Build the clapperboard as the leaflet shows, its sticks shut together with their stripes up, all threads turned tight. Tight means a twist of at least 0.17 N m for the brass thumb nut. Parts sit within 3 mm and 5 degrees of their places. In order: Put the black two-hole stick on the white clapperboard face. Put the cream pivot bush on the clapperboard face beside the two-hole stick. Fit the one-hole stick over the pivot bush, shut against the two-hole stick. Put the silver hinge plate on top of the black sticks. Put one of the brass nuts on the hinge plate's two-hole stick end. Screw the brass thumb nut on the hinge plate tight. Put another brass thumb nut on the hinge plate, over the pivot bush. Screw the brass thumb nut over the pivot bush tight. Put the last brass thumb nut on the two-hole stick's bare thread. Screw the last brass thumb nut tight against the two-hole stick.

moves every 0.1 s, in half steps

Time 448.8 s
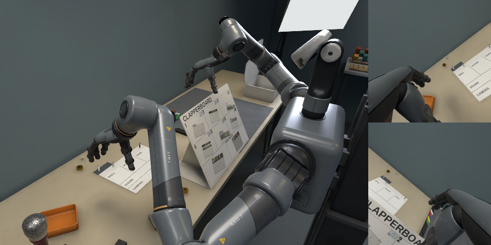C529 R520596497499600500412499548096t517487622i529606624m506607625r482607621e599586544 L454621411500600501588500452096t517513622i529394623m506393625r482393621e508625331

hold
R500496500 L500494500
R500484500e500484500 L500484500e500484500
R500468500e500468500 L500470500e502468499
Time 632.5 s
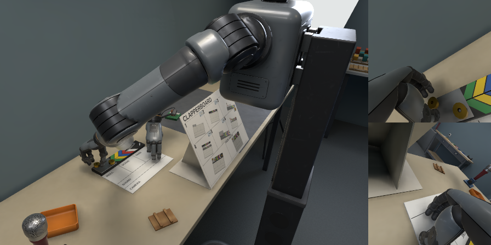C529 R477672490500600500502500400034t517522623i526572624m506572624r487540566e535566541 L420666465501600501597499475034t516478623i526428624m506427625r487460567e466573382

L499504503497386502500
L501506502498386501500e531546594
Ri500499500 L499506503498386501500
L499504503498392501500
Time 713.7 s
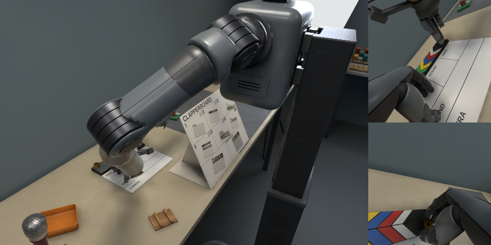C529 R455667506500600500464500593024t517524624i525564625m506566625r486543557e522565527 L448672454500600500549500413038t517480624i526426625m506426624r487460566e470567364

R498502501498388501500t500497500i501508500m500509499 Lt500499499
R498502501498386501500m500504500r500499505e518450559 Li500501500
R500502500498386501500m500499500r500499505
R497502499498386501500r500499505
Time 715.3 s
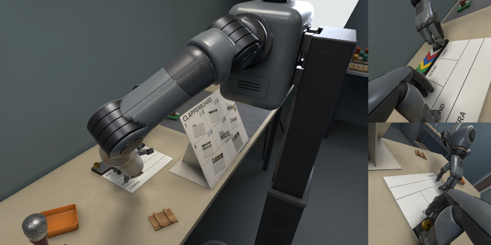C529 R456667506500600500485500401034t517521624i526572624m506572624r487541567e527571528 L448672454500600500549500413038t517480624i526426625m506426624r487460566e470567364

Rt500503500i500498500m500498500
R496502500t500505500i500496500m500495500 Li500502500
R497504502t500505500i500496500
R497504502t500505500i500496500m500495500 Lt500497499
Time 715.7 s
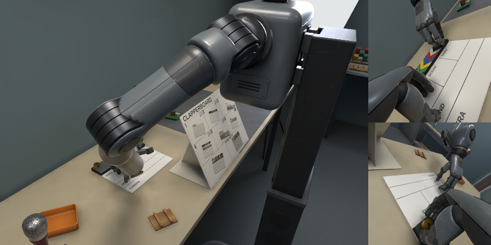C529 R456668506500600500485500401027t517525624i526569624m506568624r487540567e527571528 L448672454500600500549500413038t517480624i526425625m506426624r487460566e469567364

Rt500504500i500496500m500495500 Lt500498499
Rt500504500i500496500m500495500 Li500503499
R498502501499502498500t500499500i500496500m500495500
R498504501499514498500i500496500m500495500
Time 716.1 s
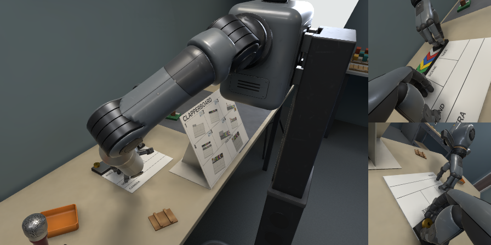C529 R456668506500600500484500401020t517528624i525565625m506564625r487541567e526571527 L448672454500600500549500413038t517480624i526426624m506426624r487460566e470567364

R497504499500532500500i500495500m500501500 Li500503500
R498502501500552500500i500495500m500501500 Lm500501500
R498502501500572500500t500502500i500499500m500499500 Lt500497500
R497502502502592499500t500508499i500498499m500495499r500500499
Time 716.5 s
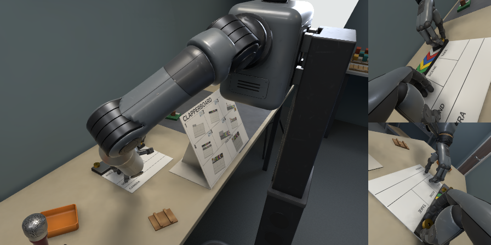C529 R456668506500600500450500414020t517526624i525561625m506563625r487541567e533568538 L448672454500600500549500413038t517480623i526426624m506426624r487460566e470567364

R496500500502606499500t501514497i500495498m500492498r500500497 Li500504500
R494500499500612500500t501517495i499492497m500491496
R493500497498614501500r500500497e450432496
R492500498501616502500t502516495i499491497m500490496r500500497e444450474
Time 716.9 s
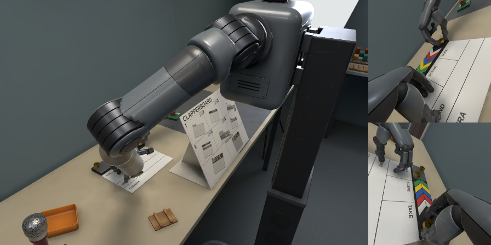C529 R455668506500600498403500477016t516528624i525560624m506561625r487541564e531557544 L448672454500600500549500413038t517481624i526426625m506427624r487460566e470567364

R494500502503616498500t503517495i499493498
R497500502503614498500m500491497r500500497 Lt500496499
R498500501503614498500r500500497
R498500501503614498500e485548446 Lt500496499
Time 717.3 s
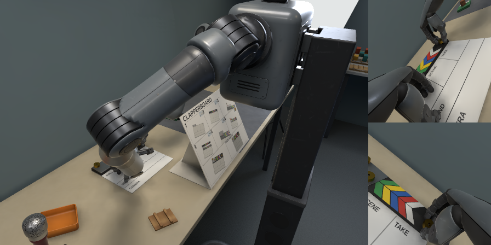C529 R455668506499600499419500559016t517529624i525561624m506561625r487541560e525559536 L448672454500600501549501413038t517481623i526426625m506427624r487460566e470568364

R498500501502614496500m500491496r500501497
R497500499501614497500e482550422
R497500499502610499500 Lt500495500
R499500498502588499500
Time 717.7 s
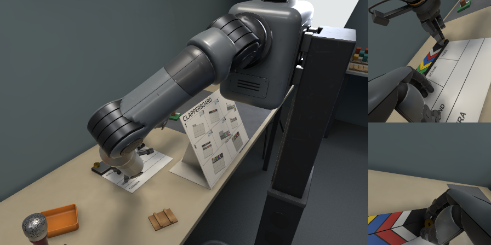C529 R455668507499600500489500599015t517529624i525561624m506561625r487542557e522569521 L448672454500600501549501413038t517481623i526426625m506427624r487460566e470568364

R499500498501562497500r500501499
R499500498499534498500 Lt501495500
hold
R498500497500500500500
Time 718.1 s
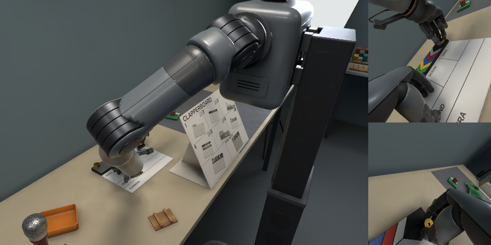C529 R455668507500600500519500598015t518529624i525561624m506561625r486542556e521572513 L448672454500600500549500413038t517481624i526426625m506427624r487460566e470567364

hold
Rt500512497i500494498m500493497
R497500499500496500500t500504499i500498499m500498499e496492505
R497498499500492500500t500499500i500501500m500501500
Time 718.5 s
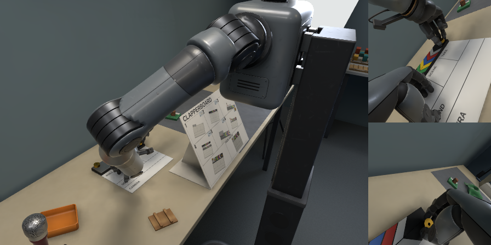C529 R455668507500600500519500598016t518528624i525561624m506561625r486543556e520572513 L448672454500600500549500413038t517481624i526426625m506427624r487460566e470567364

R499498498499484498500t500499500i500501500m500501500 Lt501494499
R499496498499470498500t500498500i500502500m500502500
R497496499498450501500t500497500i500502500m500502500 Li500504500
R494496499498430501500t500494500i501506500m500507500r500499502e508470561 Lt501494500
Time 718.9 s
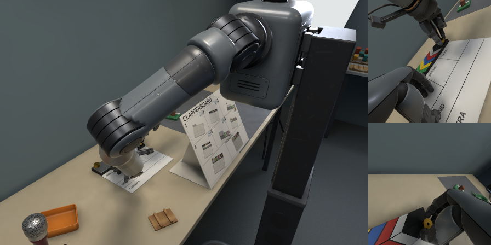C529 R455667507500600500496500600021t518526624i525564625m506564626r486543556e521569520 L448672454500600501549501413037t517480623i526426625m506427624r487460566e470567364

R496500500498408501500t499494500i501508500m500511499r500499505
R497502499498394501500t499497500m500508499r500499505e514452571
R500502500498388501500m500503499r500499505 Lt501496500
R500502500498386501500r500499505e517452558
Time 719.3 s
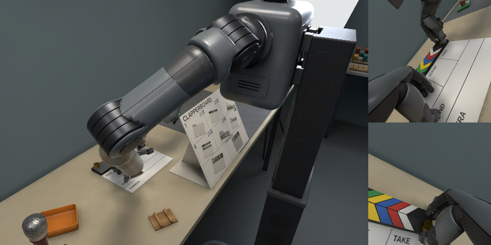C529 R455667506500600500429500570034t517521624i526572625m506573625r487541562e524560534 L448672454500600501549500413036t517479624i526426625m506427624r487460566e470567364

R499502498498386501500m500499500r500499505
R497500499498386501500
R497502499497386499500 Lt501497499
R500502500497384499500
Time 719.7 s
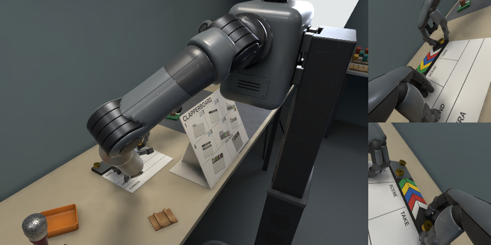C529 R455667505500600500400500493034t517522624i526572625m506572624r487540566e530555543 L448672454500600500549500413036t517479624i526426625m506427624r487460566e470567364

R500502504498386501500
R502504511500386500500
R501506509499386498500
R496504505497390499500
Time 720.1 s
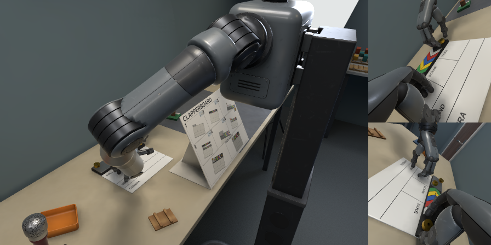C529 R456667506500600501440501420034t517522624i526572625m506572624r487540566e534565541 L448672454500600501549501413037t517480623i526427625m506427624r487460566e470568364

R494502502496414500500
R494500499497440499500
R497502499500468500500
Lt500497500
